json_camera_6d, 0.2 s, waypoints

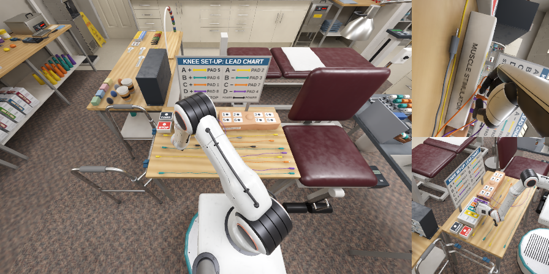R -13 -107 1040, 79 -17 59, -50 -74 46, 5, tips 24 47 155, 25 86 156, 9 61 104, -14 58 90, -31 56 83. Base. Head 0 54. Camera 864, 0 -58 -81
{"arm": {"position": [-0.013, -0.107, 1.040], "rotation": [-0.354, 0.655, 0.668, -0.498, -0.737, 0.458], "gripper": 0.005, "thumb": [0.024, 0.047, 0.155], "index": [0.025, 0.086, 0.156], "middle": [0.009, 0.061, 0.104], "ring": [-0.014, 0.058, 0.090], "little": [-0.031, 0.056, 0.083]}, "base": [0.000, 0.000, 0.000], "head": [0.001, 0.951]}

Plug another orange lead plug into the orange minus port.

{"arm": {"position": [-0.012, -0.108, 1.040], "rotation": [-0.354, 0.655, 0.668, -0.498, -0.736, 0.458], "gripper": 0.005, "thumb": [0.024, 0.048, 0.154], "index": [0.025, 0.085, 0.157], "middle": [0.009, 0.062, 0.105], "ring": [-0.014, 0.058, 0.092], "little": [-0.030, 0.056, 0.084]}, "base": [0.000, 0.000, 0.000], "head": [0.000, 0.951]}
